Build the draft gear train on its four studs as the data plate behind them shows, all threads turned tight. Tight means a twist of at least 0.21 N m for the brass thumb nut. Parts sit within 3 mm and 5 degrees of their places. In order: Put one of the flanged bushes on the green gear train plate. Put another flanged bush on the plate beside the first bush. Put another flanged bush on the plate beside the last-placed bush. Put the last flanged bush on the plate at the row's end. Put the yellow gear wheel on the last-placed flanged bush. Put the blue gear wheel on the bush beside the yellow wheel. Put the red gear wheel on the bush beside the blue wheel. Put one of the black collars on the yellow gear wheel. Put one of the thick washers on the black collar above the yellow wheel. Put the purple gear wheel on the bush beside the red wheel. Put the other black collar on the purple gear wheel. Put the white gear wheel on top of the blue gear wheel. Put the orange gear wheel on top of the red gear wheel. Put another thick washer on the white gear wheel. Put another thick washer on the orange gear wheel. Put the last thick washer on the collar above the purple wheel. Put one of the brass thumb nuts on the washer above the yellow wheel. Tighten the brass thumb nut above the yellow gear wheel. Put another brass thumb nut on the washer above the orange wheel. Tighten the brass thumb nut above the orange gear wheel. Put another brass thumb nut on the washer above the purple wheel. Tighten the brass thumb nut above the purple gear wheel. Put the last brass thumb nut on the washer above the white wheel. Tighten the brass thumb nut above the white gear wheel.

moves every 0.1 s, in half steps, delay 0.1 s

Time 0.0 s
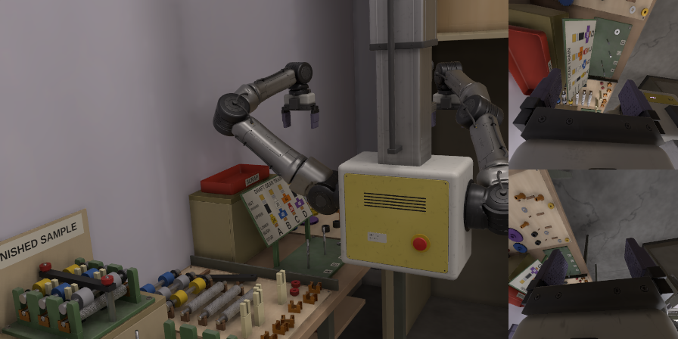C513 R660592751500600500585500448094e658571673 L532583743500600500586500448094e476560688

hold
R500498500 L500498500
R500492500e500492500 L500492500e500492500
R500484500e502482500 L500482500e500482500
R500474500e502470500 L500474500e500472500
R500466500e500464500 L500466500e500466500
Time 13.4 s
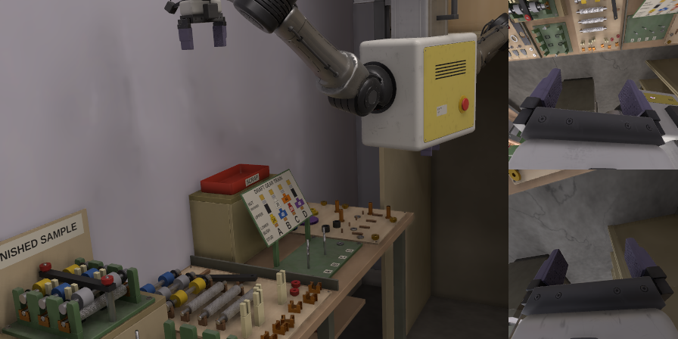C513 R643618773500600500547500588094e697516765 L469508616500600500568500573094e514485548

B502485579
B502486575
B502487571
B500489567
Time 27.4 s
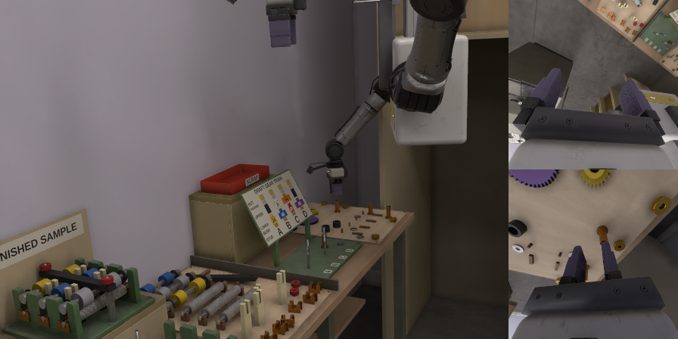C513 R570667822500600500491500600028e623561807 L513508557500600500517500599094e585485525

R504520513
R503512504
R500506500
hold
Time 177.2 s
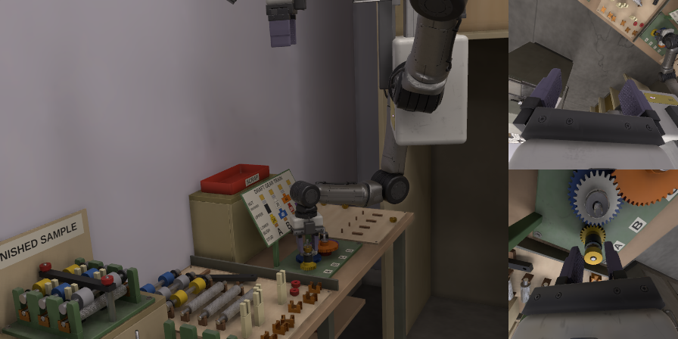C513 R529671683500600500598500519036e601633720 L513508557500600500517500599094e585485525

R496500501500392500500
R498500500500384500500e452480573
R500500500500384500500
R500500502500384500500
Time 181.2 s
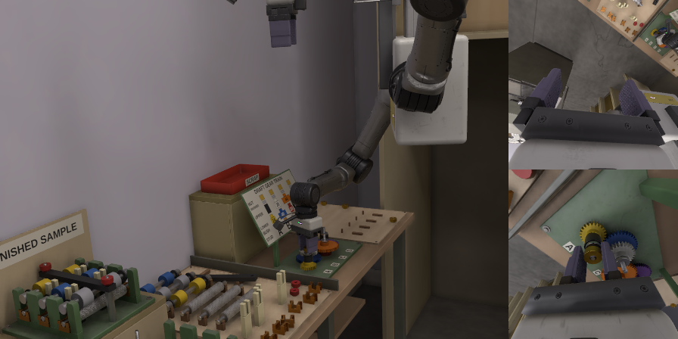C513 R529671683500600500458500591027e580622746 L513508557500600500517500599094e585485525

R496500499500618500500
R496500499500616500500
R494500501500616502500
R494500501500618502500
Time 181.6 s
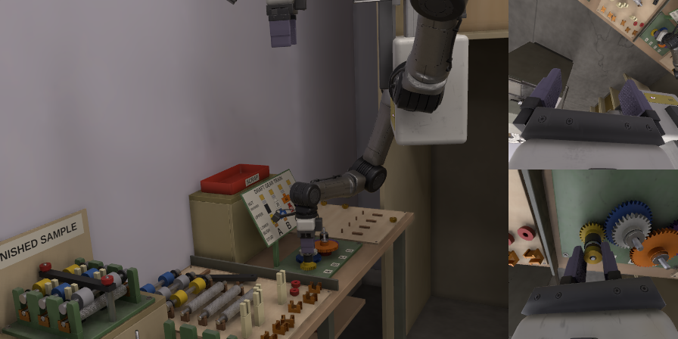C513 R529671683500600500537500593027e590629736 L513508557500600500517500599094e585485525

R494500501500618500500e546522437
R496500501500616500500
R496500503500602500500
R496500503500584500500
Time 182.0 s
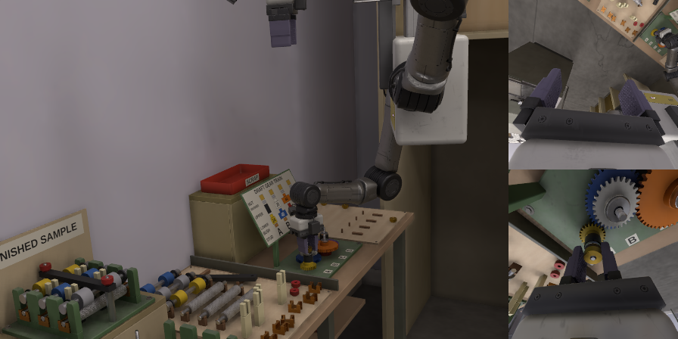C513 R529671682500600500592500539027e599632723 L513508557500600500517500599094e585485525

R496500503500550500500
R496500503500520500500
hold
hold
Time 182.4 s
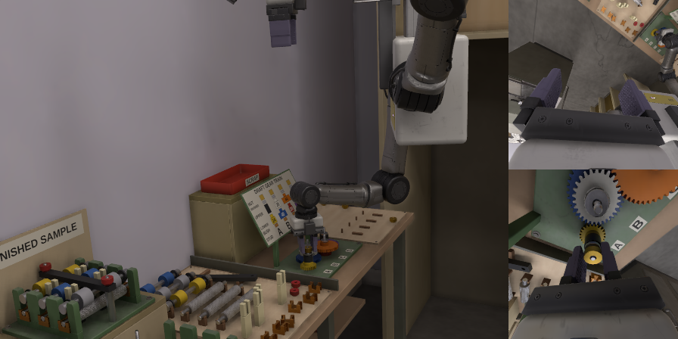C513 R529671682500600499599500517027e601633718 L513508557500600500517500599094e585485525

R498500500500500500500
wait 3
R498500500500500500500
hold
hold
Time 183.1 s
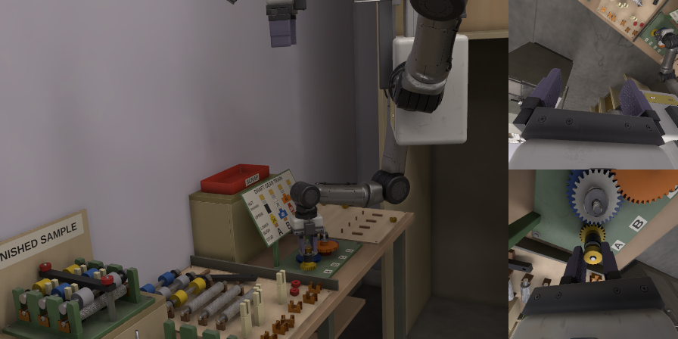C513 R529671682500600499599500516027e602633718 L513508557500600500517500599094e585485525

hold
R498500500500498500510
R498500500500498500509
hold
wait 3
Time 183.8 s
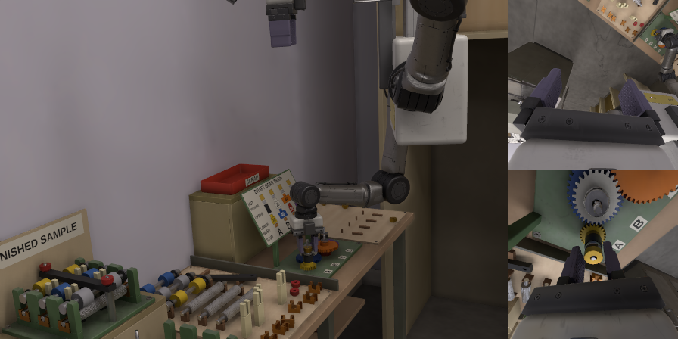C513 R528671682500600499599500516036e601633718 L513508557500600500517500599094e585485525

R502500500500494500500
R500500502500458500500
R498500502500414500500
R498500502500390502500
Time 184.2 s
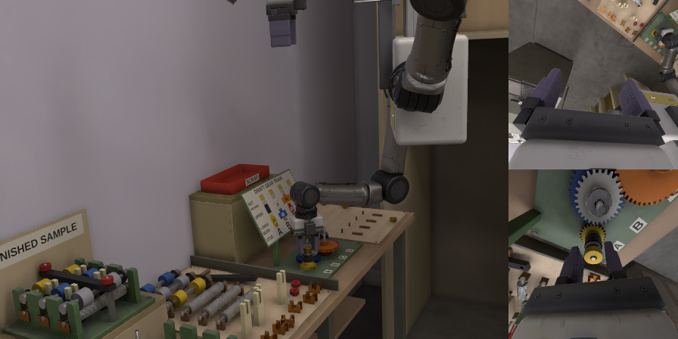C513 R529671682500600499594500535036e599632723 L513508557500600500517500599094e585485525

R498500502500386500500e454480573
R502500500500384500500
R500498500500384500500
R500498500500384500500
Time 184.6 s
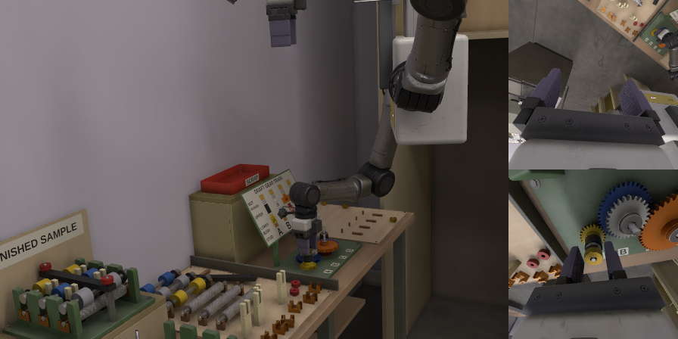C513 R528671683500600500539500592036e589628737 L513508557500600500517500599094e585485525

R500500500500386500500
R500500500500386500500
R500500500500386500500
R500500500500384498500
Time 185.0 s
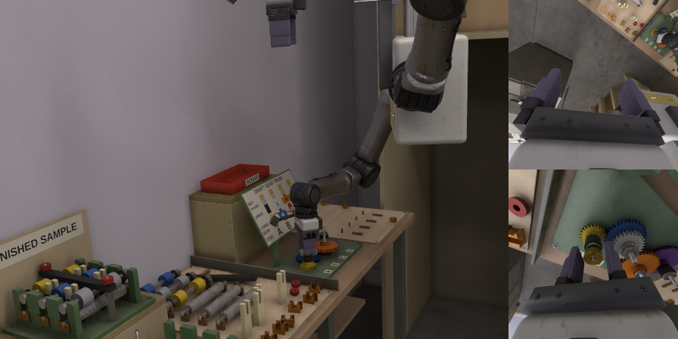C513 R528671683499600500459500591036e579622746 L513508557500600500517500599094e585485525

R498500500500384498500e445462536
R498500500500386500500
R500500500500386500500
R502500500500384500500
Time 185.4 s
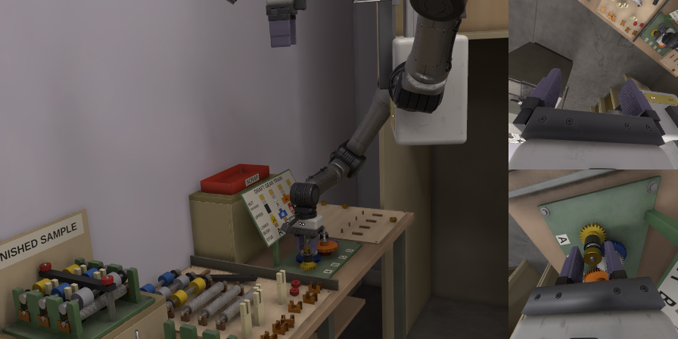C513 R528671683500600500406500533036e569614753 L513508557500600500517500599094e585485525

R500500500500384500500
R498498500500384500500
R500498500500388500500
R500500500500402500500
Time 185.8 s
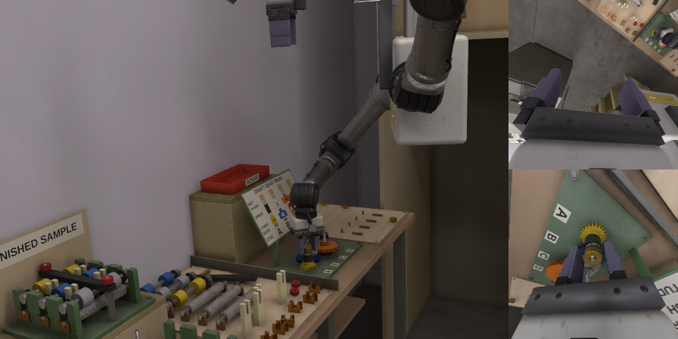C513 R528671683500600500411500453036e560606756 L513508557500600500517500599094e585485525

R500500500500422500500
R500500498500454498500
hold
R502500500500496500500
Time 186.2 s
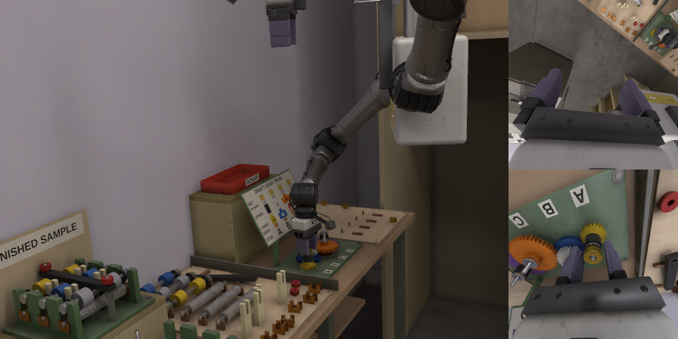C513 R528671683500600500442500418036e556603756 L513508557500600500517500599094e585485525

R500500500500500500464
hold
hold
hold
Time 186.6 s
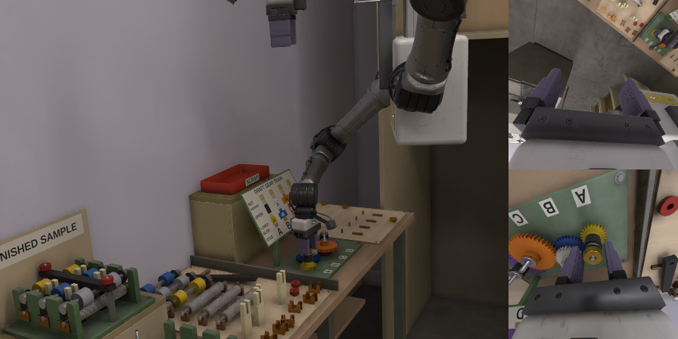C513 R528671683500600500442500418036e556603756 L513508557500600500517500599094e585485525

hold
R500500500
R500500500500504500500
R500500498500540500500
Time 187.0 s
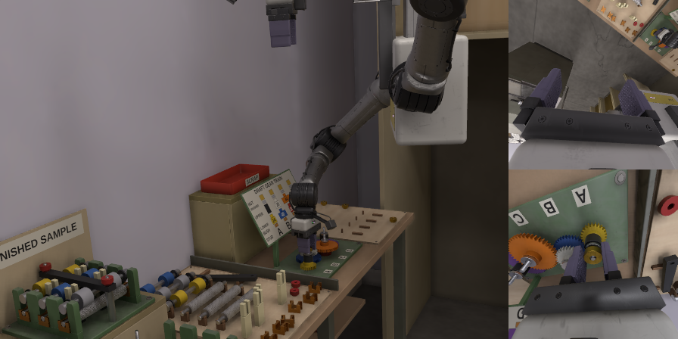C513 R528671683501600500442500418027e556603756 L513508557500600500517500598094e585485525

R500500498500584502500
R500500498500610500500
R500500498500616500500
R500500498498618500500
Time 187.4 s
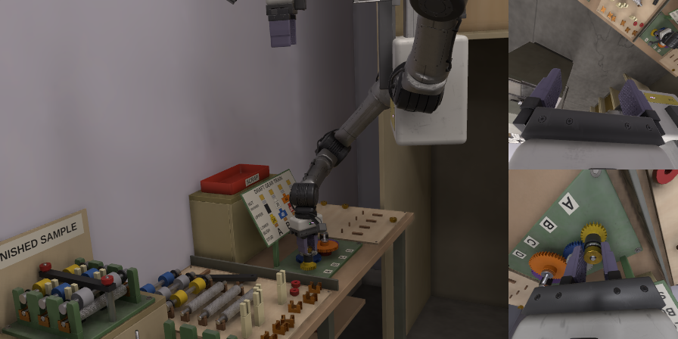C513 R529671683500600500407500463027e564610755 L513508557500600500517500599094e585485525

R498500498498618500500
R498500498500616500500
R498500498500616500500
R498500498500618500500e544534474
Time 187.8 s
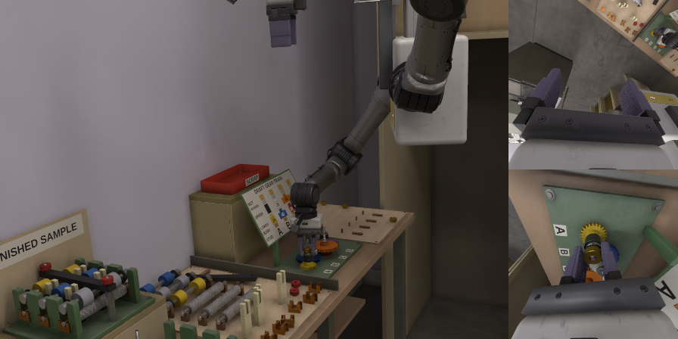C513 R529671683500600500409500542027e573617751 L513508557500600500517500599094e585485525

R498500498500618500500
R496500499500618500500
R496500499500618500500
R496500499500618502500
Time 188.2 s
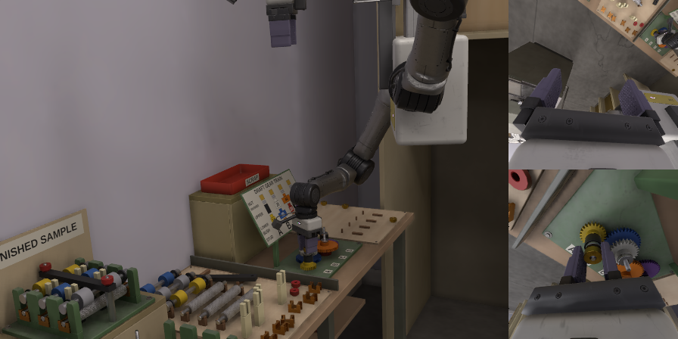C513 R529671683501600500470500595027e583624744 L513508557500600500517500599094e585485525

R496500499500616502500
R496500501500616500500
R496500501500618500500e545524443
R496500501500616500500
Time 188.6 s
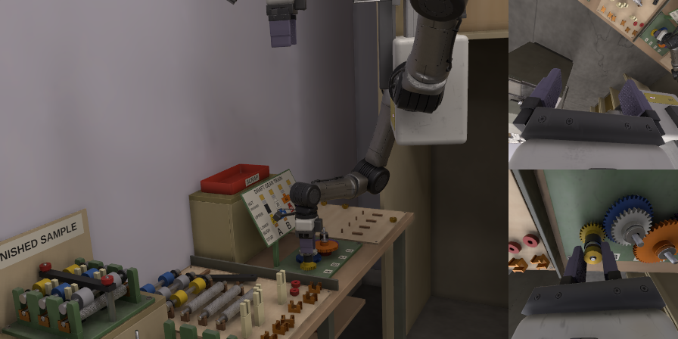C513 R529671683501600500549500587027e593630733 L513508557500600500517500599094e585485525

R496500501500614500500
R496500503500600500500
R496500503500580500500
R496500503500546500500
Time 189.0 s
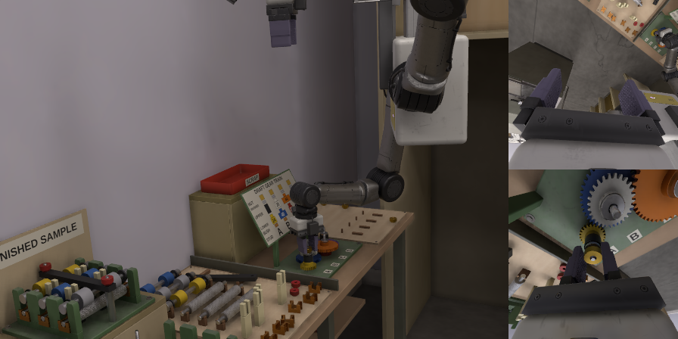C513 R529671682500600499595500530027e601633720 L513508557500600500517500599094e585485525

R498500502502518500500
hold
hold
R498500502500498500510
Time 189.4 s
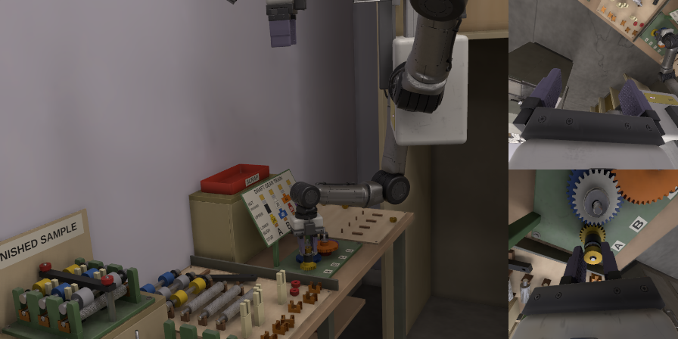C513 R529671682500600500599500517027e602633718 L513508557500600500517500599094e585485525

R498500502500498500509
hold
hold
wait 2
R500500500500494500500
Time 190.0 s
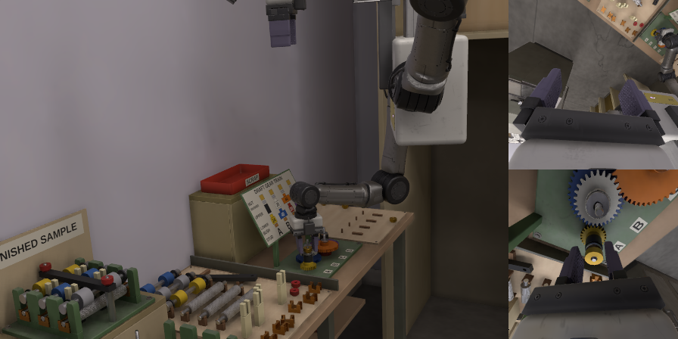C513 R528671683500600500599500517036e601633718 L513508557500600500517500598094e585485525

R498500500500458500500e481494534
R498500500500416500500
R496500503500390500500
R500500502500384500500
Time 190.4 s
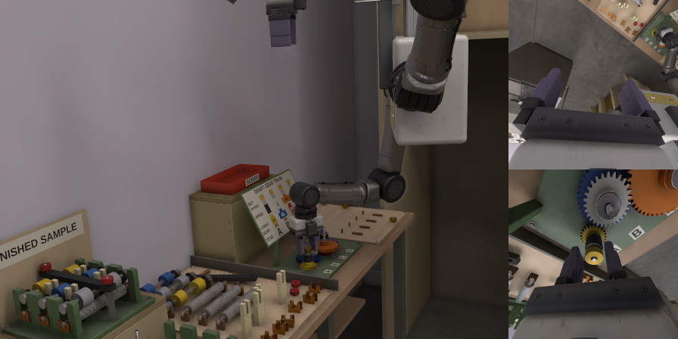C513 R528671683500600500585500553036e596631728 L513508557500600500517500599094e585485525

R500500500500386500500e451478569
R500500500500386500500
R498498500500384500500
R500498500498384498500
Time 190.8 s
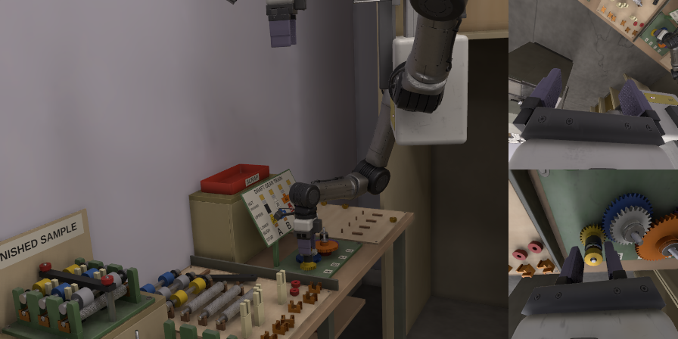C513 R528671683500600501520499598036e586626740 L513508557500600500517500599094e585485525

R500500500500384498500
R500500500500386500500
R500500498500386500500
R500500500500386500500
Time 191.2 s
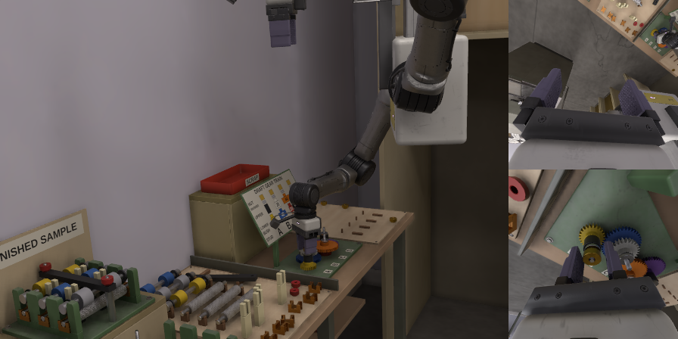C513 R528671683500600500442500581036e576620748 L513508557500600500517500599094e585485525

R500500500500384500500
R500500500500384500500
R500500500500384498500
R500500500500386498500
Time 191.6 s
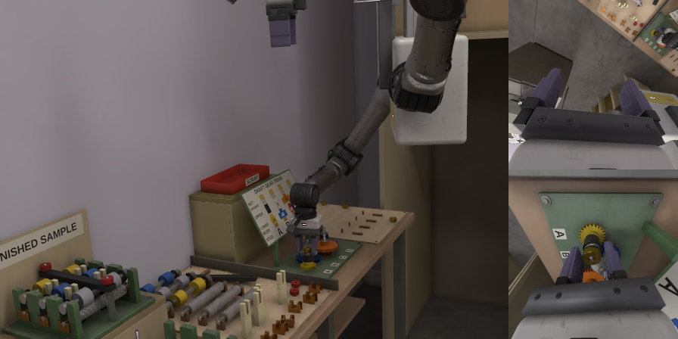C513 R528671683500600500401500513036e567612753 L513508557500600500517500599094e585485525

R500498500500386500500
R500498500500386500500
R500500500500402500500e459460509
R498500500500422500500
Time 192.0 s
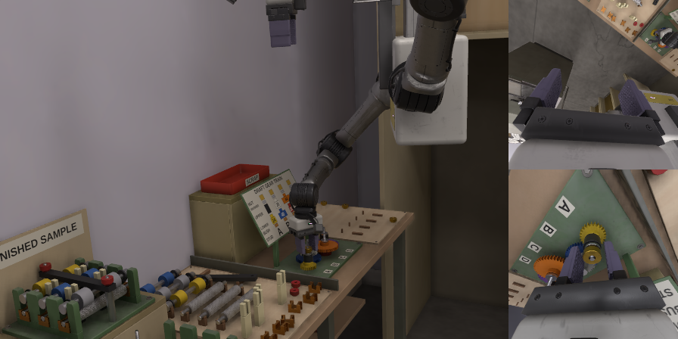C513 R528671683500600500422500438036e558604756 L513508557500600500517500599094e585485525

R500500500500454500500
R502500500500480498500
hold
R498498500500500500464
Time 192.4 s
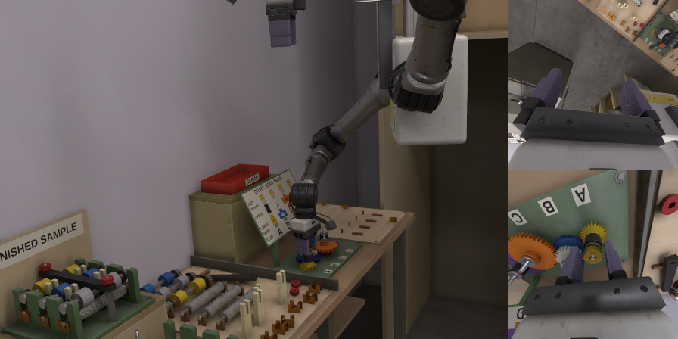C513 R528671683501600500443500418036e556602756 L513508557500600500517500599094e585485525

hold
R500500498
hold
hold
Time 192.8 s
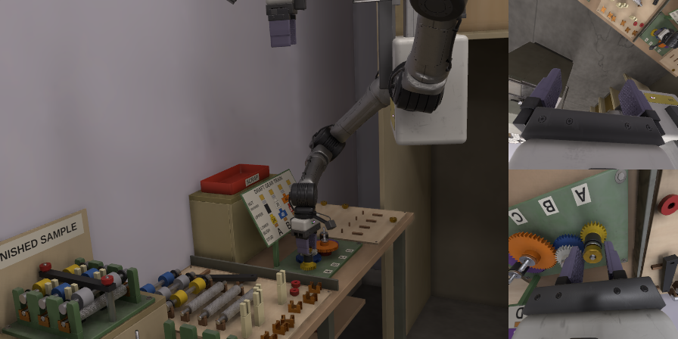C513 R528671683500600500443500418032e555602756 L513508557500600500517500599094e585485525

hold
R500500500498506500500
R500500500498542500500
R500500500500584500500
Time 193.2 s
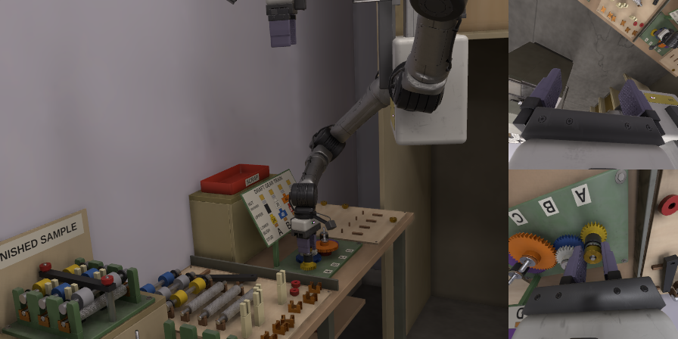C513 R528671683500600500440500420027e557603756 L513508557500600500517500599094e585485525

R500500498500610500500
R498500498500616500500
R498500498500616500500
R498500498500616500500
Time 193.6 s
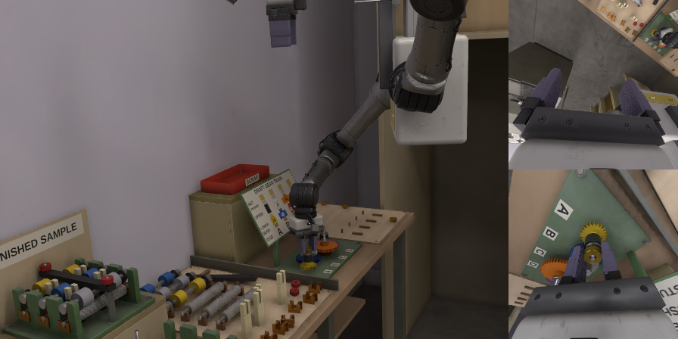C513 R529671683500600500401500484027e565611754 L513508557500600500517500598094e585485525

R495500497500616500500
R495500497500616500500
R493500497500616500500
R494500499500614502500
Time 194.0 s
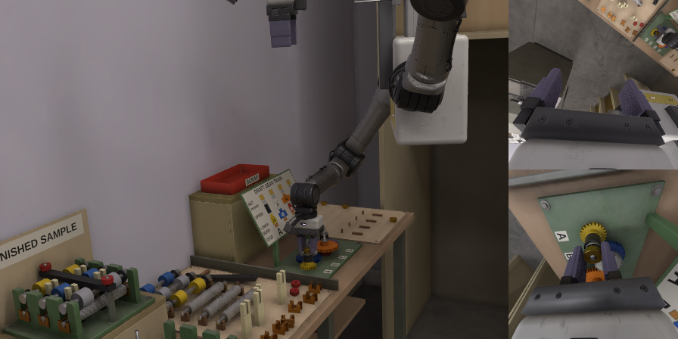C513 R529671683501600500421500561027e575619750 L513508557500600500517500599094e585485525

R494500499500616502500
R492500499500616502500
R492500499500616502500
R492500501500616502500e545528454
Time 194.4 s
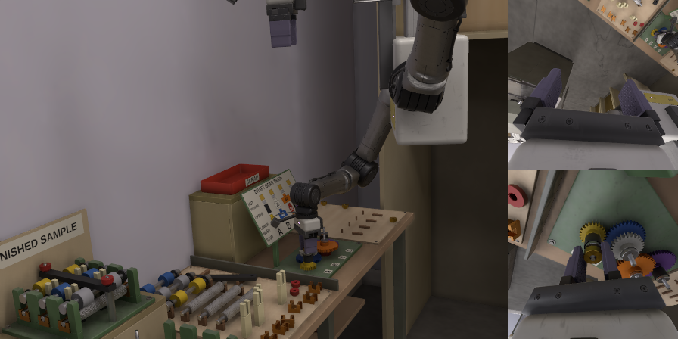C513 R529671683501600500490500599027e585626741 L513508557500600500517500599094e585485525

R492500501500616502500e544526450
R492500503500616502500e545524443
R492500503500616502500e544522436
R492500503500614500500e543518432
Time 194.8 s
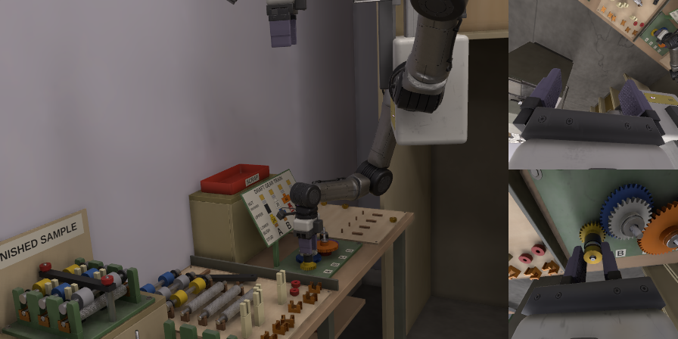C513 R529671682500600500566500575027e595631730 L513508557500600500517500599094e585485525

R493500505500600500500e534514439
R493500505502580500500
R495500505502546500500
R495500507502518500500
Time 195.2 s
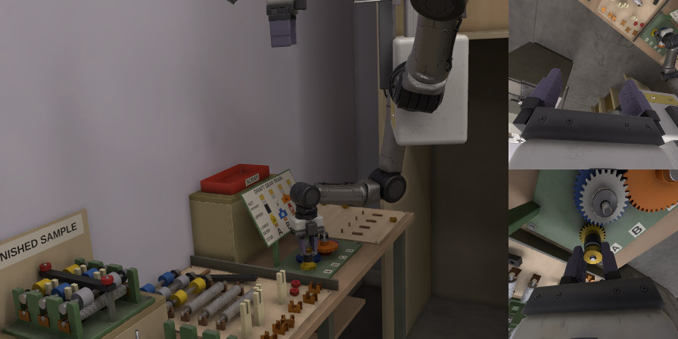C513 R529671682500600499598500520027e601633720 L513508557500600500517500599094e585485525

hold
hold
R498500502500500500500
hold
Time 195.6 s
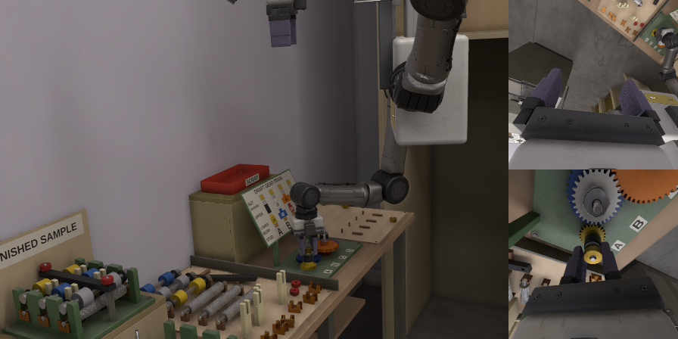C513 R529671682500600499599500517027e601633719 L513508557500600500517500599094e585485525

hold
hold
R500500502500500500500
hold
hold
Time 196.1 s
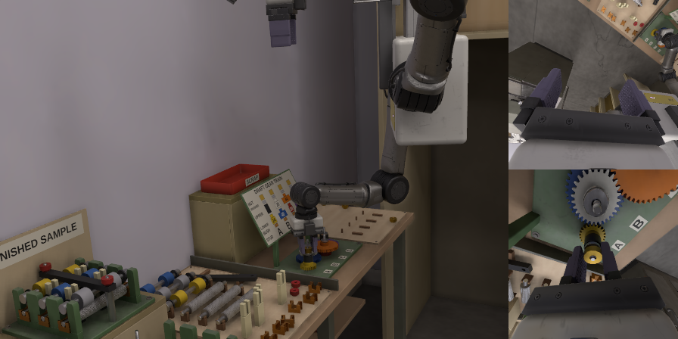C513 R529671682500600499599500515027e601633719 L513508557500600500517500599094e585485525

hold
R500500502500498500510
R500500502500498500509
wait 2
R500500498500490500500
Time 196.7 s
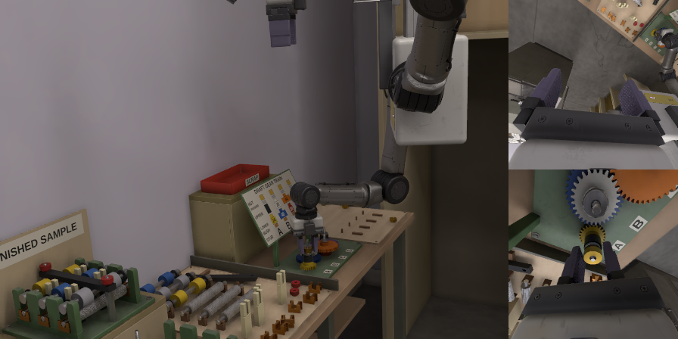C513 R529671683500600499599500516036e601633719 L513508557500600500517500598094e585485525

R496500499500452502500
R494500503500410502500
R495498507502388502500
R499500504500384500500e450480574
